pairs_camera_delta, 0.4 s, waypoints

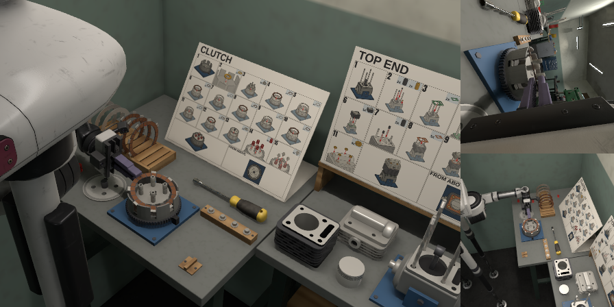R -229 52 1181, 77 53 -35, 20 -72 -66, 7. Base. Camera 1643, 6 -80 -59

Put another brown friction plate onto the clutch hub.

position x=-12 y=-11 z=+5 rotation rx=+0.3 ry=+0.0 rz=+0.3 grip=+2 | base forward=+0 left=+0 turn_left=+0.0
